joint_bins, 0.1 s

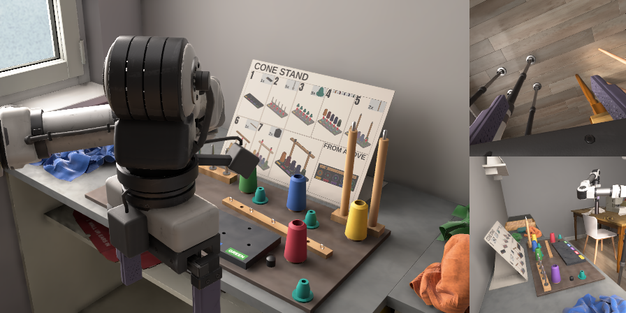R joints 21 90 63 114 79 114 43, 350 -402 334, 0 0 -100, 0 -100 0, 110. Torso joints 687. Base. Camera 115 -751 687, 62 66 -43, 74 -68 1

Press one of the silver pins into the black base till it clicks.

128 128 128 128 128 128 128 255 128 128 128 128
